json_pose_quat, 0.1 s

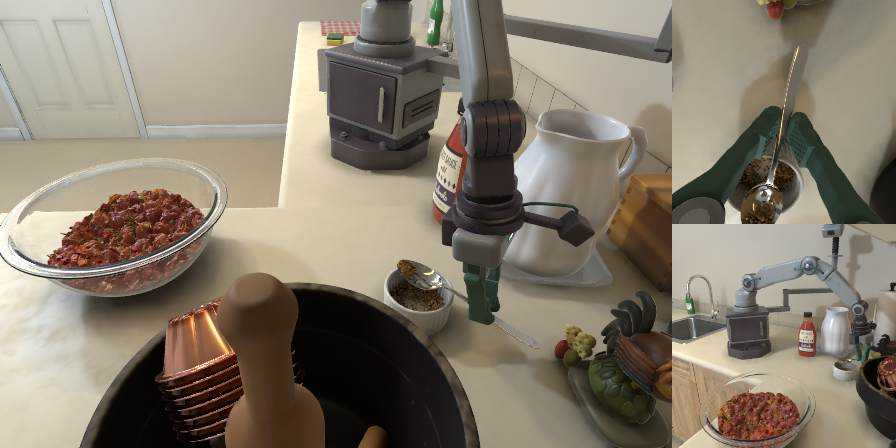R 358 430 62, -2 18 -98, 99 15 0, 7. Camera 732 530 432, -60 -54 -59, -67 74 1
{"arm": {"position": [0.358, 0.430, 0.062], "rotation": [0.066, -0.648, -0.756, -0.059], "gripper": 0.007}}

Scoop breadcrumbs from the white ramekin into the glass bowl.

{"arm": {"position": [0.360, 0.412, 0.076], "rotation": [0.071, -0.645, -0.758, -0.058], "gripper": 0.000}}
